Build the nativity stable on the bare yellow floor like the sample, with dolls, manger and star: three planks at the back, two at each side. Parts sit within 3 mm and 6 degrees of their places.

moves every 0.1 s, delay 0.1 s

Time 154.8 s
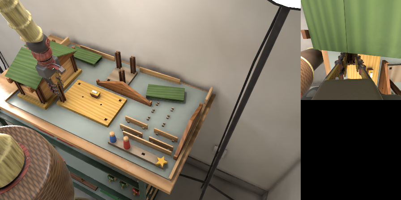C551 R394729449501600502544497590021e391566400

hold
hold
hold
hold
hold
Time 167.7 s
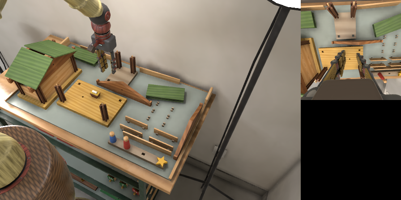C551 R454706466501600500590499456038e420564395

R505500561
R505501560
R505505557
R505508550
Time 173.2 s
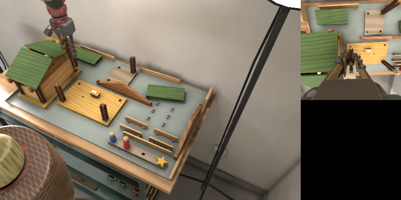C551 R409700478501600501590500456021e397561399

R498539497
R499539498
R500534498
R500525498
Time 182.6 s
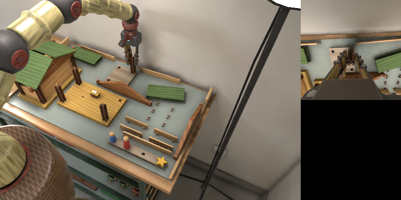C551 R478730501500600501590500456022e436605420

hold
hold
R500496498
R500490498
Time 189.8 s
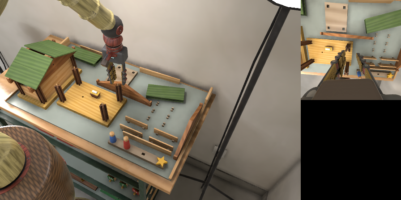C551 R467707444499600502596501471038e426562385

R519498462500472500500
R519500459500470500500
R519499460499470499500
R519500461499470499500
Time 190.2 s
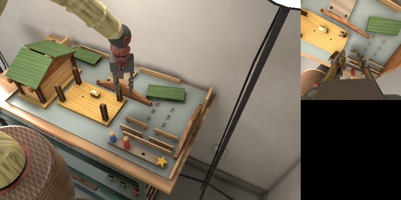C551 R475707429499600501599501512038e429559378

R519501461500470499500
R519507460500470500500
R519515460499470499500
R519528461499470499500
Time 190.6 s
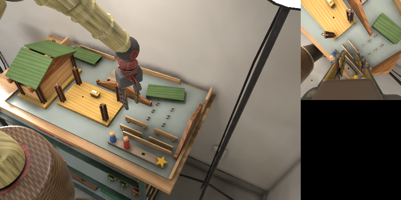C551 R483709413499600501586500552038e433558370

R518538463500471499500
R516544466500474500500
R514544470500477499500
R510540477500482499500
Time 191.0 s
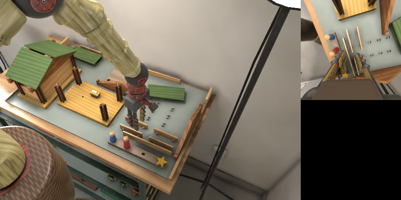C551 R490723400499600501562500578038e444566368

R507534483500486499500
R504523489500492499500
R501514494500496499500
R499505498
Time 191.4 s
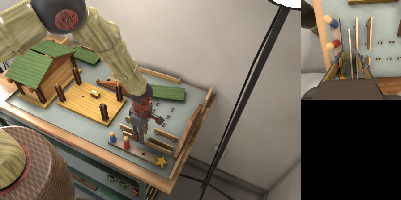C551 R494738392499600501544500590038e453575368

R499501499
hold
hold
hold
hold
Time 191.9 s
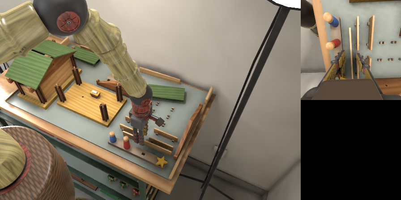C551 R494739392500600501544500590038e454577368

R498498501
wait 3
R499499500500500500477
hold
hold
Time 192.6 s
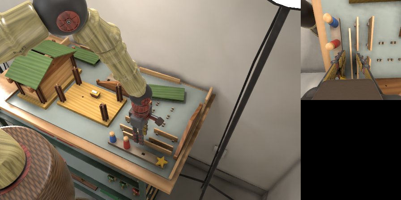C551 R494739392500600501544500590038e454577368

R500498499
hold
hold
hold
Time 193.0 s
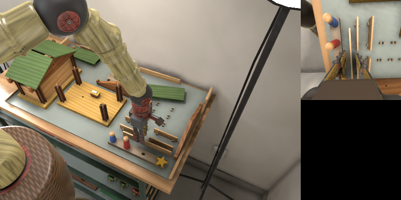C551 R494739392500600501544500590027e454577368

hold
hold
hold
R499507500500499499500
R499515501
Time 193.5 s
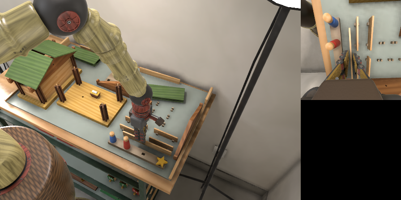C551 R494739392500600501544500590015e454577368

R498518501
R499515501
R499508499
R498502498
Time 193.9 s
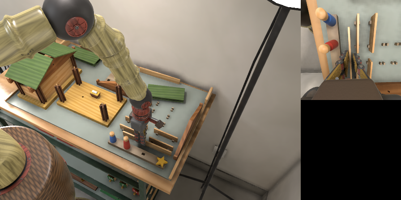C551 R494746393500600500543499590015e457582370

hold
hold
R499499500500500499485
hold
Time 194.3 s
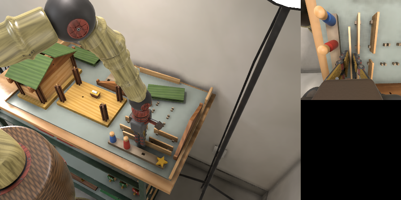C551 R494747393500600501543499590015e457582370

R499498500500500500500
hold
hold
R499499499
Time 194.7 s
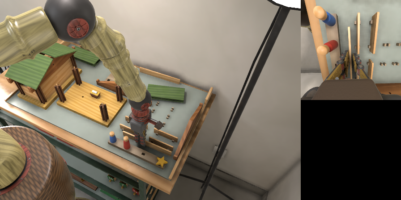C551 R494747393501600500543499590011e457582371

hold
hold
R499498499
R499492500
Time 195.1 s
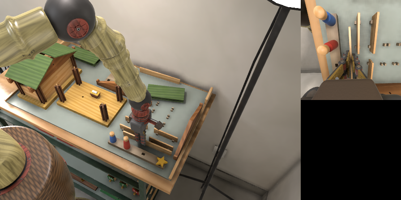C551 R494747393501600500543499590005e457582371

R499483500
R497468501
R493455502
R484446508
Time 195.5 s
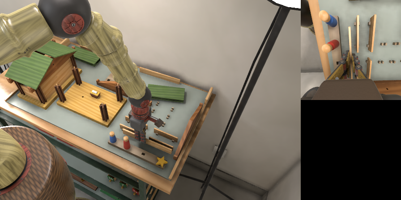C551 R494741393501600501543499590005e454577369

R473443515
R461443522
R453446527
R448456530
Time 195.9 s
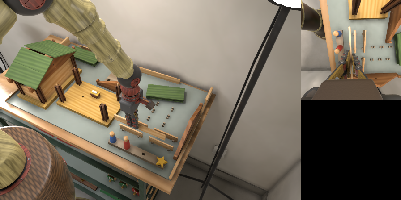C551 R484719398502600501543499590005e438561366

R446468531
R446481531
R446489531
R446494530
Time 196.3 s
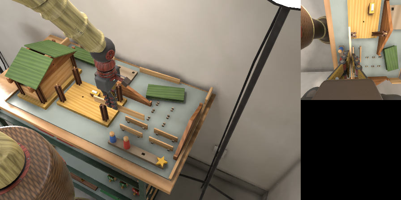C551 R462705411502600500543499590005e420551366

R446495530
R446495530501501501500
R447495529
R451497527
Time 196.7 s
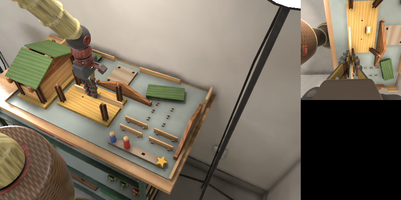C551 R440703424502600500543499590005e409549370

R457500524
R465507519
R473514515e495510523
R481519509e499512524
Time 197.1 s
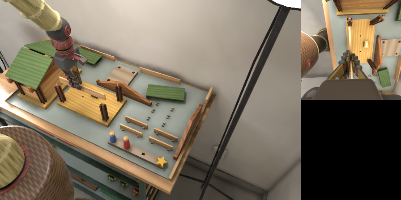C551 R422704434502600500544499590005e402550375

R489518505e501512520
R495514501e502511514
R498507500e502508509
R500502499e502505506
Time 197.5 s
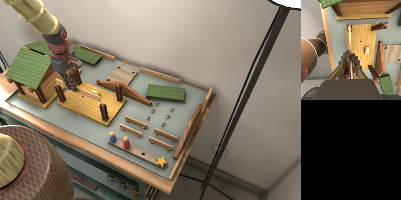C551 R417711438501600500544499590005e401554382

Re502503505
hold
hold
hold
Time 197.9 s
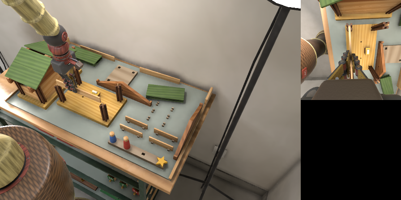C551 R417712438501600501544499590005e402555383

hold
R500498497
hold
hold
hold
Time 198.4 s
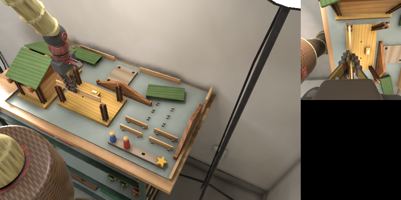C551 R417712437501600501544499590005e402555383

R500500498
R500502497501501501500
R500502497
R500501497
hold
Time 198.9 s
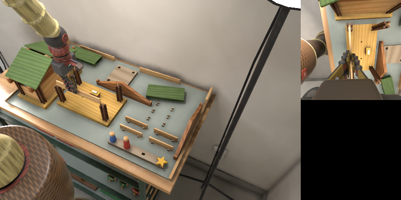C551 R417713437500600501544499590005e402555383

hold
hold
R501499499
R501500499499499500500
R501501499
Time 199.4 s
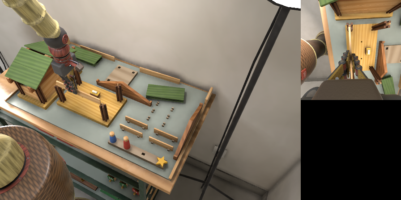C551 R417714437500600501544499590005e402555383

R500501499
R500502498
R499503498
R500503498
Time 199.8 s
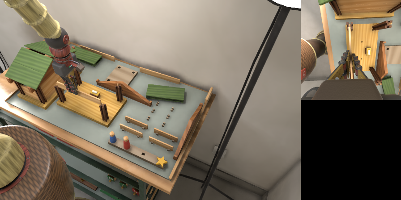C551 R417715437500600500544500590005e403556385

hold
hold
R500498499
hold
R500503499
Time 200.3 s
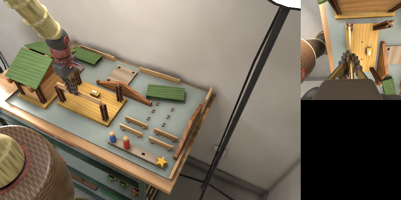C551 R417716437500600500544500590005e403557386

R500511498
R500521498
R500529499
R500534499
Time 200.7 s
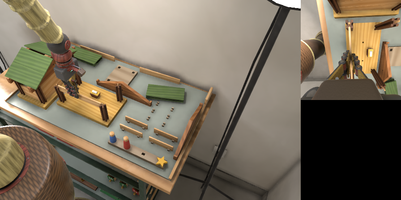C551 R417723437500600500544500590005e404560389

R499535498
R499532498
R499527498
R500518498
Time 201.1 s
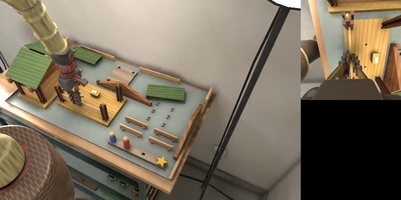C551 R417737437500600500544500590005e406570398

R500510498
R500504498
hold
hold
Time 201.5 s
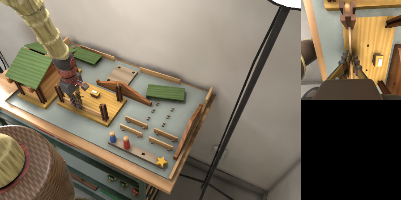C551 R417742437500600500544500590005e407575402

R500498499500500500516
hold
hold
hold
hold
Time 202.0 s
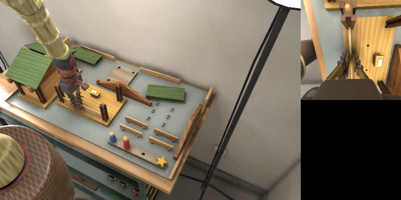C551 R417742437500600500544500590014e407575402

hold
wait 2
R500492498
R500482499
R500467504
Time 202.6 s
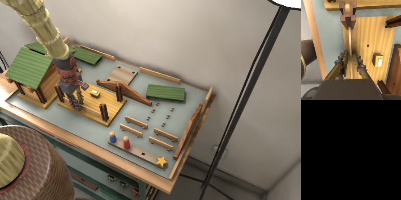C551 R417741437500600500544500590022e407574401

R500456510
R500448524
R500446537500500500500
R500447550501500500500
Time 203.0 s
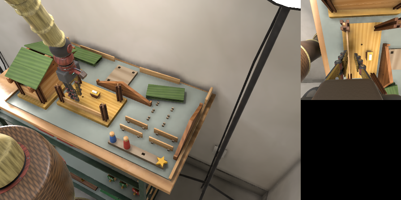C551 R417725442500600501544499590022e404564394

R500451558
R500462561501499499500
R499473562
R499486561
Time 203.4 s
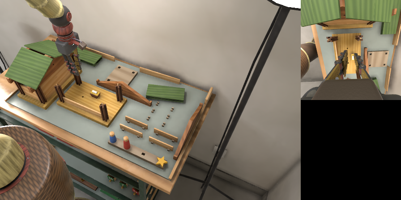C551 R417706465501600502543498590022e401560394

R499494561501500500500
R499500560502500500500
R499503560
R499510560
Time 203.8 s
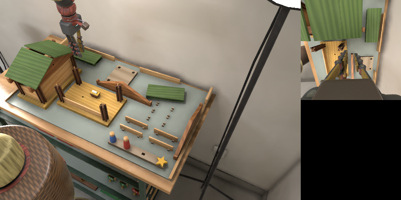C551 R416703491501600502543498590022e401569407

R499520560502500499500
R499532557503500499500
R499539554
R499542548
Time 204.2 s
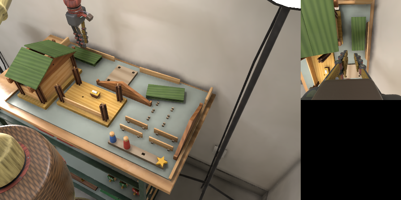C551 R416710516502600503543497590022e401588424

R499543544
R499541535503499500500
R499536527
R500526517
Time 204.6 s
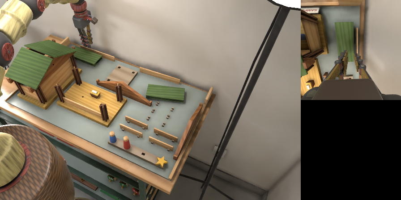C551 R415728535502600503543496590022e402616436

R500517508502500499500
R501508502
hold
hold
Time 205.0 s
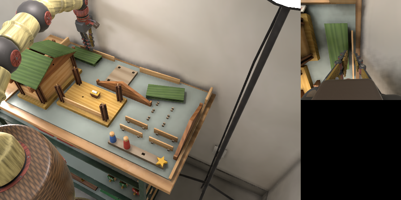C551 R415737541502600505542495590022e401628439

hold
hold
hold
R504496496
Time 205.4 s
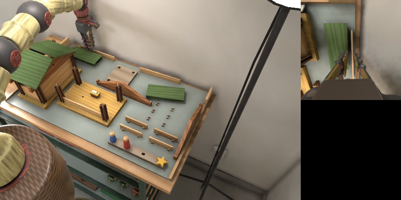C551 R415737541502600505543494590022e401628439

R509495494
R519492491
R527491487
R534490485
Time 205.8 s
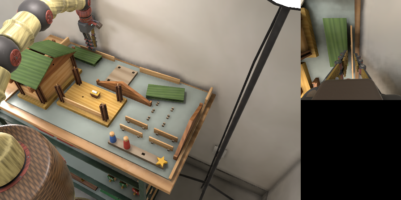C551 R419736540503600505542494590022e404626439

R537493482
R534498485
R528504487500501500500
R520509489
